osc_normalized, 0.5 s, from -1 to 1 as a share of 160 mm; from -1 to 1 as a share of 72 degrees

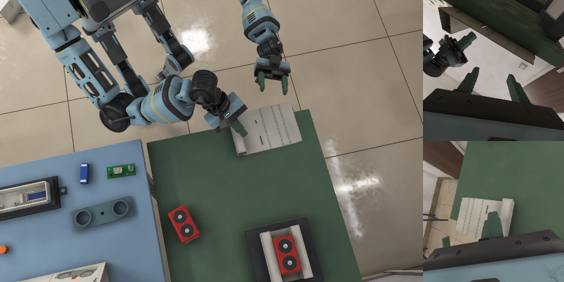R 635 -6 77, 60 21 -77, -2 -96 -28, 0. L 581 169 49, 69 -59 42, 69 71 -14, 62. Camera 885 -314 1227, -24 18 -95, 62 78 0

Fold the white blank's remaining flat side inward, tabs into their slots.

[0.000, 0.000, 0.000, 0.000, 0.000, 0.000, 1.00, -0.004, 0.151, -0.076, -0.443, 0.462, -0.031, -0.13]
